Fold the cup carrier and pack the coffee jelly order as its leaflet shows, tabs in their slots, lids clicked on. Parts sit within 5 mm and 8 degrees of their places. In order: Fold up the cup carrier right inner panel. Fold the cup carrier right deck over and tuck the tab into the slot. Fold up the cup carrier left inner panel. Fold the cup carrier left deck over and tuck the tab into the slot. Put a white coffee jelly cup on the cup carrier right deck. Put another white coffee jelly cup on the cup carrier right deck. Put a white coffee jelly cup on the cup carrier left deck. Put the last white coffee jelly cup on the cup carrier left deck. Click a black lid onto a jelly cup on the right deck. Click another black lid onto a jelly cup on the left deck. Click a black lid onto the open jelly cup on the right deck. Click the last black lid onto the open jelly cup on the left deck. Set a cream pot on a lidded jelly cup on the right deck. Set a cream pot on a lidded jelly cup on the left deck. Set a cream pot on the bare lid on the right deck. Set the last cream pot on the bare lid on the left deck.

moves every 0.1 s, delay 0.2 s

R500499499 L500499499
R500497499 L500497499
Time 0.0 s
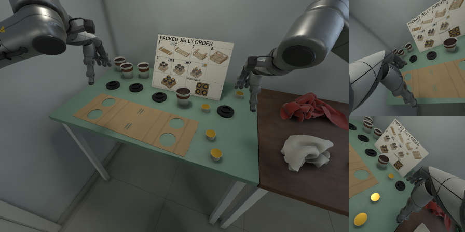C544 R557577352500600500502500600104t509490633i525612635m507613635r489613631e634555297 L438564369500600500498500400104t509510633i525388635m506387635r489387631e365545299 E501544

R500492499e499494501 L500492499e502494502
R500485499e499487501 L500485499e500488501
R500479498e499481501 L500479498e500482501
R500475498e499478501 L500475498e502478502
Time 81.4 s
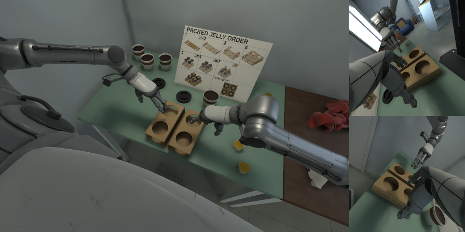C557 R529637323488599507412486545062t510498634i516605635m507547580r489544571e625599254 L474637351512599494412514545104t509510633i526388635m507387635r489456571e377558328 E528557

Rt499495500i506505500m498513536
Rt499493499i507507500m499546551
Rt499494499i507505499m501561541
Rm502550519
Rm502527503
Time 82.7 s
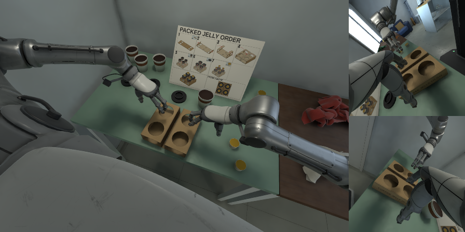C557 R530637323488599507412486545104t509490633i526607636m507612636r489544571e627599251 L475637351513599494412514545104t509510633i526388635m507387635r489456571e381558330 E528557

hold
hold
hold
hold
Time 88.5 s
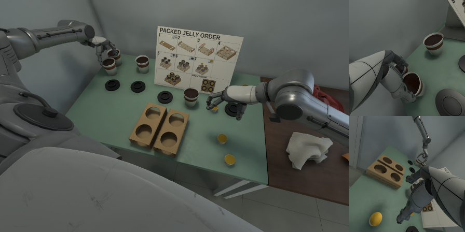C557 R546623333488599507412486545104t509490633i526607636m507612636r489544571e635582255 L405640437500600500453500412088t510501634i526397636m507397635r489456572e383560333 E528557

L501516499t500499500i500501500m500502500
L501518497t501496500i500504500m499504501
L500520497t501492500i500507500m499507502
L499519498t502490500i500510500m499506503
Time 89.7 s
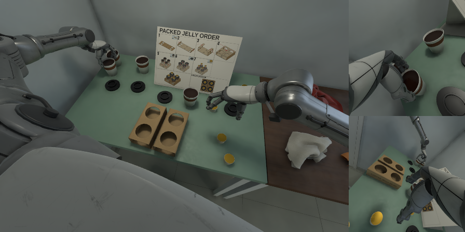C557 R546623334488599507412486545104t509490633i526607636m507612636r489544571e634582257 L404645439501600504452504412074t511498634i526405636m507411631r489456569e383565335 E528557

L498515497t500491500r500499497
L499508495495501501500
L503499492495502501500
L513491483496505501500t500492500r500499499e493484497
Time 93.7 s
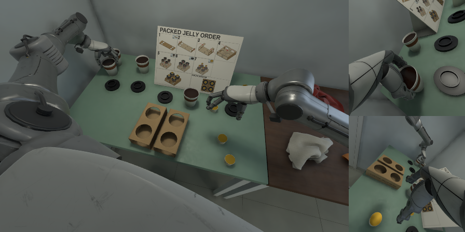C557 R546622333488599507412486545104t509490633i526607636m507612636r489544571e635582255 L404649437499600500415499448069t512492634i526408636m506407636r489457571e402573346 E528557

L501499497t501490500i499502500m500505500
Lt500491500i500503500r500500497
Lt500491500i500504500m500505500r500500497
Lt500491500r500500497
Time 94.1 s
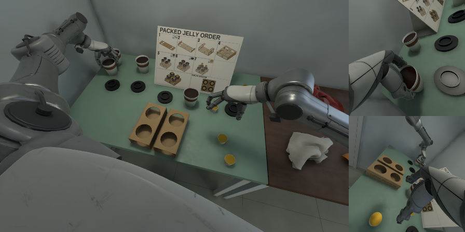C557 R546622333488599507412486545104t509490633i526607636m507612636r489544571e635582255 L404649437499600500415499448068t512492634i526408636m506407635r489457568e403573346 E528557

L502493496t500491500r500500497
L504484494t500491500r500500497
L512477487501503500500t500491500r500499497e471485484
L522474476501506500500t500491500r500499497
L531478467500509499500t500491500r500499497
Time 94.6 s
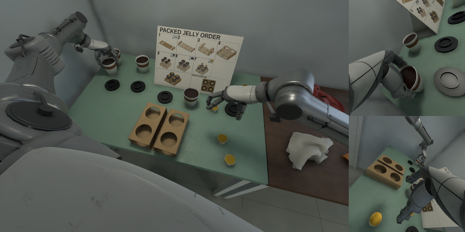C557 R546622332488599507412486545104t509490633i526607636m507612636r489544571e635582254 L405645435499600500414499448068t512492634i526408636m506407636r489457564e394569341 E528557

L536483463500511499500t500491500r500499498
L538487463499512499500t500491500
L538489463499514499500t500491500r500498499e489486490
L537491464500515499500t500491500e493488494
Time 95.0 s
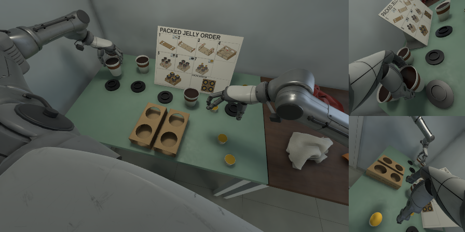C557 R546622333488599507412486545104t509490633i526607636m507612636r489544571e635582255 L419638422499600501408499461068t512492634i526408636m507407636r489455561e381560332 E528557

L537492463499516499500t500491499m500506499e496491496
L538492463499516499500t500491499
L538493463499517499500t500491500
L538494463500517500500t500491500
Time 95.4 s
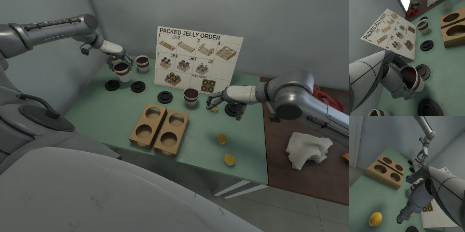C557 R546623333488599507412486545104t509490633i526607636m507612636r489544571e635582255 L433636409499600501402499479068t512492634i526408636m507407636r489453560e379556329 E528557

L538495463500517500500t500491500
L538495463499518499500t500491500
L538495463499518499500t500491500e507505508
L539495463500517500500t500491500
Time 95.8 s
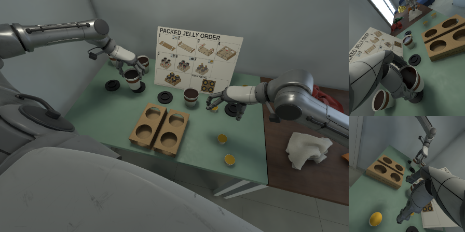C557 R546623333488599507412486545104t509490633i526607636m507612636r489544571e634582255 L451634391499600501400499508068t512492634i526408636m507407635r489453560e378555329 E528557

L539495463500517500500t500491500
L538495463499517499500t500491500
L538496463499516499500t500491500
L538497463499516500500t500491500
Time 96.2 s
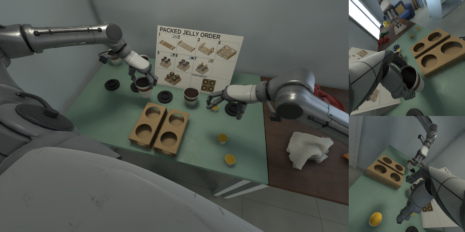C557 R546622333488599507412486545104t509490633i526607636m507612636r489544571e634581255 L467632375499600501406499533068t512492634i526408636m507407635r489453560e382557333 E528557

L538497463500515500500t500491500m500505500
L538497463500514499500t500491500
L538498463500513499500t500491500e524518516
L535499466500511500500t500491500e526517516
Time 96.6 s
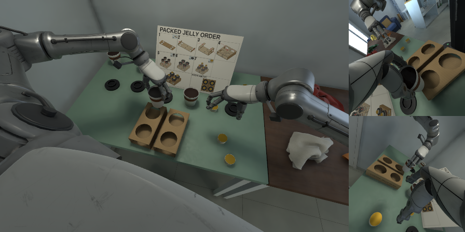C557 R546622333488599507412486545104t509490633i526607636m507612636r489544571e634581255 L482631362499600501414499552068t512492634i526408636m507407635r489453560e387563337 E528557

L531500469499509500500t500491500e525517514
L524503475499507499500t500491500
L516505483500504499500t500491500
L508504490t500491500
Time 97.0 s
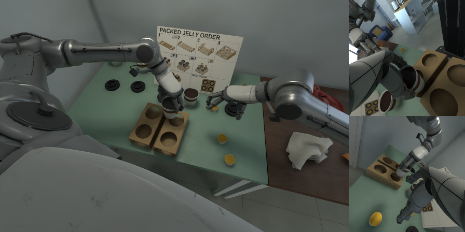C557 R546622333488599507412486545104t509490633i526607636m507612636r489544571e634582255 L498632346499600500425499567068t512492634i526408636m507407636r489453560e399572344 E528557

Lt500491500
Lt500491500
Lt500491500
Lt500491500
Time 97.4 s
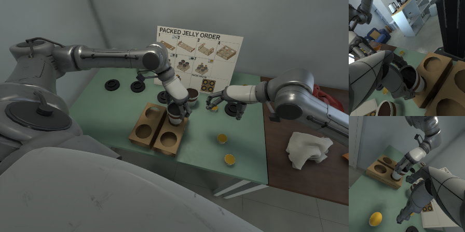C557 R546622333488599507412486545104t509490633i526607636m507612636r489544571e634582255 L501634343500600500427499568068t512492634i526408636m507407636r489453560e400574344 E528557

L500499499500501500500t500491500
L500500499t500489500i500504500m500506499
L501503499t500488500m500507499
L500508499501500499500t500488500i500505500
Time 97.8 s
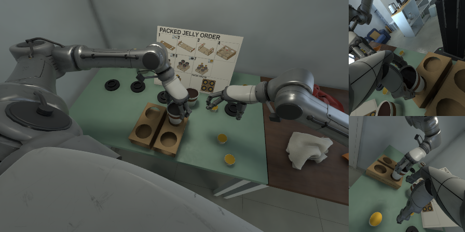C557 R546622333488599507412486545104t509490633i526607636m507612636r489544571e634582255 L501634343500600500428500569068t512492634i526408636m507407636r489453560e400574344 E528557

L500514499t500488499
L500517499t500489499
L501518499t500489499
L500517498t500489499
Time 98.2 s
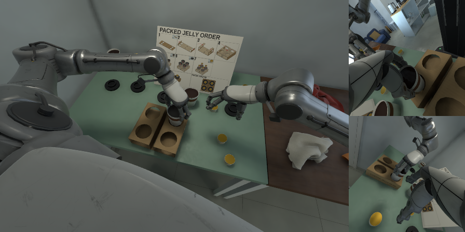C557 R546622333488599507412486545104t509490633i526607636m507612636r489544571e634582255 L501639343501600501428500569068t512491634i526408636m507407636r489453560e400576344 E528557

L500513498t500488500
R499500501500501500500 L500509499t500488500
R494503508500504500500 L500506499t500488500
R489506517499507499500t500501501i500504499 L500503499t500492500i499503500m500505500
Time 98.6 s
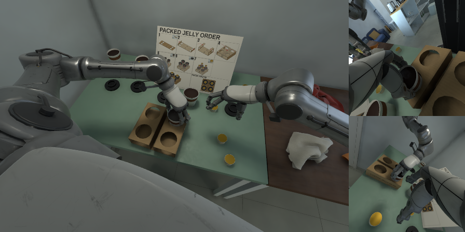C557 R546622333488599507412486546104t509490633i526607636m507612636r489544571e634582255 L501646343501600501428500569068t512491634i526408636m507407636r489453560e401581343 E528557

R484508525498511498500 Lt500498500i500501500m500501500
R482509529498515498500t500503501i500502499m500498500 L500499499t500501500i500499500m500499500
R481510530499517498500t500503501i500501500m500499500
R482509529499517498500t500499500i500501500m500501500 Lt500501500i500499500m500499500
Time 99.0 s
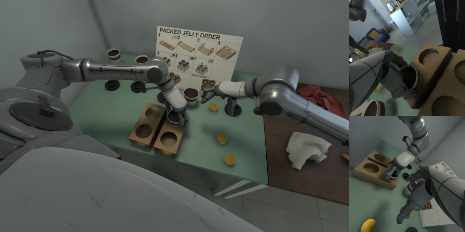C557 R540626343491599505420490560104t509491633i526610636m507612636r489544571e626587264 L501648343501600501428500569069t512492634i526408636m507406636r489453560e401582342 E528557

R483509528499517498500t500501500i500498500m500498500 Lt500501500i500499500m500499500
R484509527499518498500t501504500i500495500m500496500 L501495499t499504500i500496500m500496500
R483509527499518498500i500498500 L501486499t499506500i500493500m500494500r500502504
R483509527499517498500t501504500m500496500 L500479499500499500500r500501506
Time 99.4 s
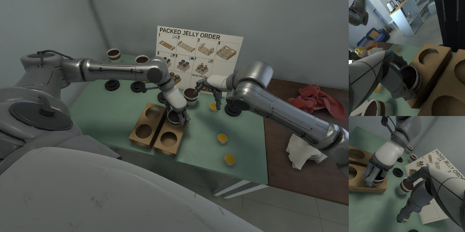C557 R533631356494600503438494578098t509493634i525605637m507610636r489544571e613594273 L501647343501600501428500569073t511494634i526406636m507404636r489453560e402582342 E528557

R482509529499517497500t501503500m500496500 L497479502500498500500i499496500r500501506
R482510529499517497500m500496500 L493481508500497500500r500501506
R482509529499515498500i500508498m500500499 L486485521500493500500r500501505
R485509525500512498500t500506501i500505499m500498500r500500499 L479490531500488500500r500501504
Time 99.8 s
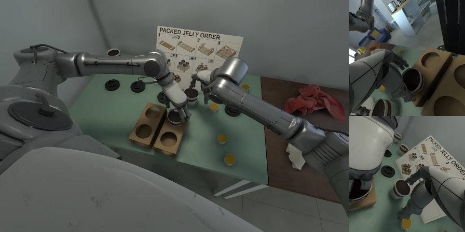C557 R525635369498600501460499591089t510498634i525603637m507604636r489544571e597597282 L500639345501600501426500567084t510499634i526399636m507399636r489455567e399576343 E528557

R490509517501508499500t500501500i500506498m500499500r500499500 L476494536500485500500r500501502
R495508508501504499500i500500499 L474496538500483500500t500499500i500499500m500501500
R498504502t500497499i500498499 L475498537500482501500t500501500i500498500m500500499
Ri500496500 L477498536500482501500t500499500i500499500
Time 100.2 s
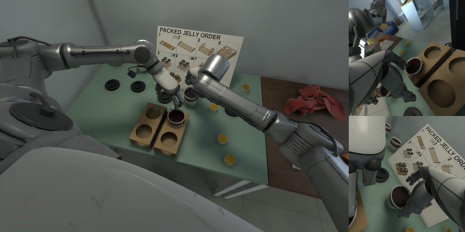C557 R521640377500600499471501596089t510501634i525609636m507603635r489543571e587598287 L490636360501600501413500550084t510499634i525399636m507399636r489457571e392569339 E528557

Ri500495500r500501500 L477499534500482500500t500501500m500498500e490489494
L478499533501482500500m500499500
L478500531501483500500
L479500530501483500500
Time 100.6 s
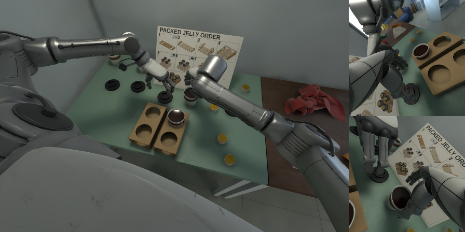C557 R520640378500600500471500596088t510499634i525604636m507603635r489543571e587598287 L481636374500600500404500527085t510500634i526398636m507398635r489457571e388566337 E528557

L480500530501482500500
L480500530500482500500m500499500
L480500530500482501500
L481499531501482501500
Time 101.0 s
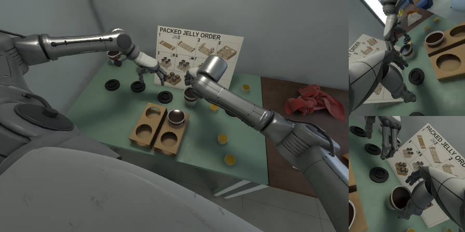C557 R521640378500600500471500596088t510499633i525602635m507603635r489544571e587598287 L470637390501600500400501498086t510500634i526398636m507398635r489457571e384563334 E528557

L481499531501482500500
L481500532501482500500
L482500533501482500500
L482500535501482501500t500501500i500499500m500499500
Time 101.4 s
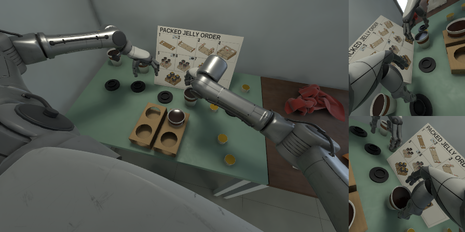C557 R521640378500600500471500596088t510499633i525602635m507603635r489544571e587598287 L463637403500600499403500474086t510500634i526398636m507398635r489457571e384562333 E528557

L482500537501482501500e510505508
L484500539501483500500e514507511
L488499541501483500500e519510515
L494500542501484501500
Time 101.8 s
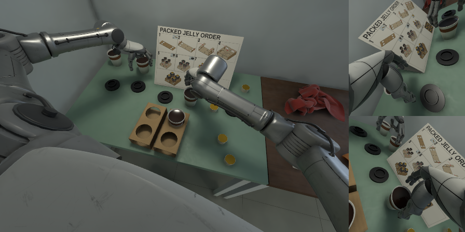C557 R521640378500600500471500596088t510499633i525602635m507603635r489544571e587598287 L454638421501600499416500446088t510501634i526397636m507397635r489457571e388565337 E528557

L501500539501487501500
L507501533501489501500
L507503521502493501500
L504505510502497501500
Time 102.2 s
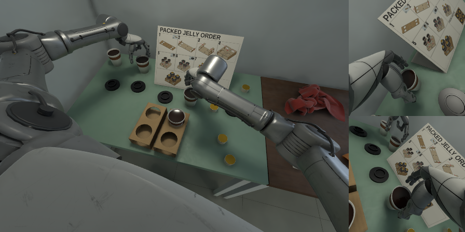C557 R521640377500600500471500596088t510499633i525603635m507603635r489544571e587598287 L452638437501600499427500431088t510501634i526397636m507397635r489457571e395568342 E528557

L502503503
hold
hold
hold
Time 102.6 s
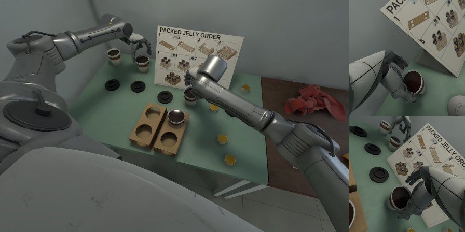C557 R520640377500600500471500596088t510499633i525603635m507603635r489544571e587598287 L453640442500600500431500428088t510501634i526397636m507397635r489457571e401571345 E528557

hold
R501503499
R500508499
R500513499500500501500
